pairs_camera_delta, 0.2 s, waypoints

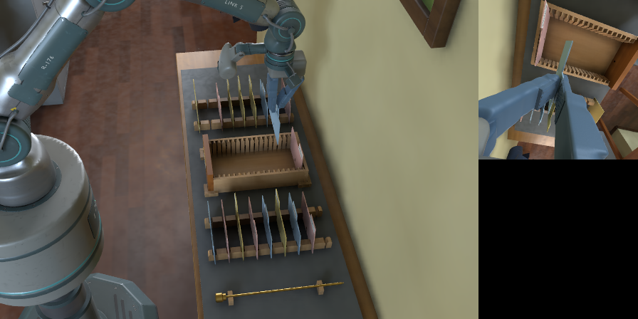R 88 -135 1302, -3 66 75, -99 8 -11, 1. Base. Camera 1041, 1 -69 -73

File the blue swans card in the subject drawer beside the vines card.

position x=+34 y=+31 z=-8 rotation rx=+0.5 ry=+0.3 rz=-0.3 grip=-1
